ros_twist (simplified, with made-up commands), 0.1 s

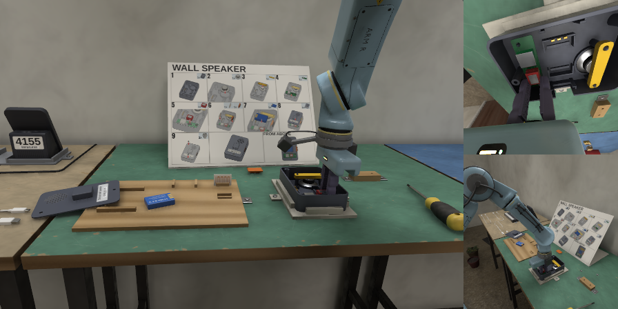R 536 -120 843, 1 1 -100, 97 -25 1, 17. Base. Camera 79 264 1091, 89 -34 -31, -35 -94 3

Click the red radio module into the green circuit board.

twist: {linear: {x: 0.003, y: -0.005, z: -0.025}, angular: {x: 0.00, y: 0.00, z: 0.00}}
gripper: {position: 0.000}
cmd_vel: {linear: {x: 0.000, y: 0.000}, angular: {z: 0.00}}
